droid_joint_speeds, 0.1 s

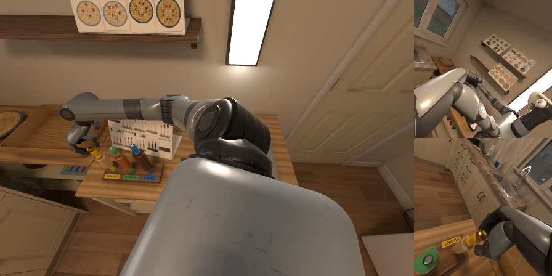R joints 43 42 -35 70 77 -61 -38, 681 -243 267, 0 -2 -100, 60 80 -2, 33, tips 16 22 123, 26 71 125, 6 71 125, -13 40 67. L joints 16 60 68 114 -38 102 -105, 168 294 835, -27 -93 -24, -96 28 -1, 96, tips 17 13 122, 29 -106 123, 6 -107 125, -18 -107 121. Torso joints 869. Base. Head -71 54. Camera 73 -70 834, 19 -56 -81, -95 -32 0

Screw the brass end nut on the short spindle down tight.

[0.57, -0.35, -0.02, -1.10, 0.48, -0.71, -1.59, 0.66, 0.000, 0.000, 0.000, 0.000, 0.000, 0.000, 0.000, 0.000, 0.000, 0.000, 0.000, 0.000, 0.00, 0.00, 0.01, 0.00, 0.00, 0.00, 0.01, 0.00, 0.000, 0.000, 0.000, 0.000, 0.000, 0.000, 0.000, 0.000, 0.000, 0.000, 0.000, 0.000, 0.000, 0.000, 0.000, 0.00, 0.00, 0.00]
